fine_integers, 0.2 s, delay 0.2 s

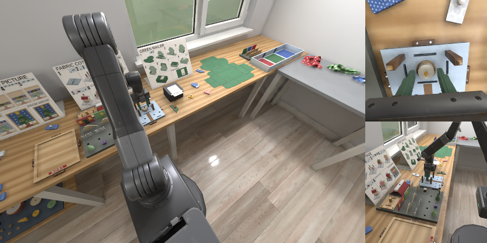R 566 -157 50, 0 0 -100, 1 -100 0, 46. Base. Camera -105 -41 706, 51 -33 -80, -54 -84 0
56557,-15739,4995,-31411,-121,-20,4609,0,0,0

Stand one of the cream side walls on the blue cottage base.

56824,-14160,9131,-31180,-3725,-30,2009,1,3,-1
